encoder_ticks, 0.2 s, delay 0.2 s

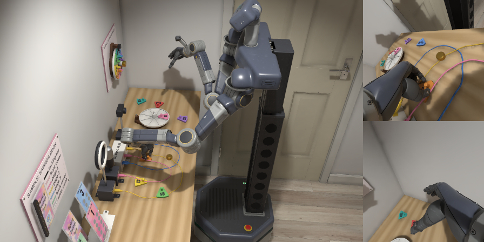R joints -56 48 61 134 121 85 -135, 435 -303 1105, 64 5 -77, 9 -100 0, 96, tips 15 -12 123, 21 106 124, 4 106 125, -13 107 122, -28 104 102. L joints 34 61 -79 45 98 -89 -110, 508 199 829, 0 0 -100, 47 88 0, 11, tips 15 -29 125, 15 -66 126, 6 -43 74, -10 -40 66, -21 -39 59. Torso joints 621. Base. Camera 242 1578 2148, 5 -79 -62, -100 -7 1
1411,2593,2746,3570,3421,3010,512,96,15,-12,123,21,106,124,4,106,125,-13,107,122,-28,104,102,2430,2747,1146,2562,3159,1036,791,11,15,-29,125,15,-66,126,6,-43,74,-10,-40,66,-21,-39,59,621,0,0,2048

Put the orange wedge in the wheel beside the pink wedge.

1411,2593,2746,3570,3421,3010,512,96,15,-12,123,21,106,124,4,106,125,-13,107,122,-28,104,102,2431,2746,1146,2563,3158,1035,791,2,15,-36,125,16,-60,126,7,-43,74,-10,-40,66,-22,-39,59,621,0,0,2048
